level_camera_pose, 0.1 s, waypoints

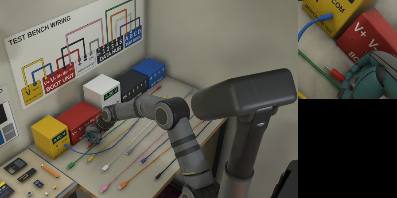R -214 994 996, 1 100 -7, -83 5 56, 0, tips 14 33 89, 16 44 91, 5 36 55. Base. Camera 995, 1 61 80, 100 -2 0
R447748499501600493417505556000t500500500i500500500m500500500 B500500500

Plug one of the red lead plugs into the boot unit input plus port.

R449737486507598481441520578000t503519489i504483488m500500499
